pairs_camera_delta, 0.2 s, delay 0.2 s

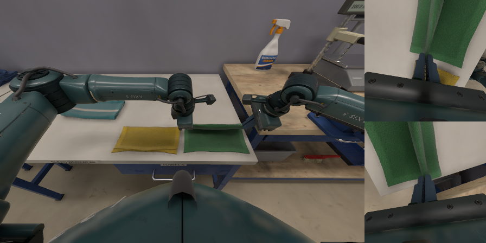R 257 14 486, -15 44 88, 1 -89 45, 3. L 24 12 490, 14 45 88, -2 89 -45, 4. Base. Head 0 46. Camera 1252, 0 -70 -72

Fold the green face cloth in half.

R: position x=-1 y=+48 z=-16 rotation rx=+8.3 ry=+0.7 rz=+0.0 grip=-3 | L: position x=-2 y=+47 z=-16 rotation rx=+7.9 ry=+0.1 rz=-0.2 grip=-1 | base forward=+0 left=+0 turn_left=+0.0 | head pan=-0.1 tilt=+0.0
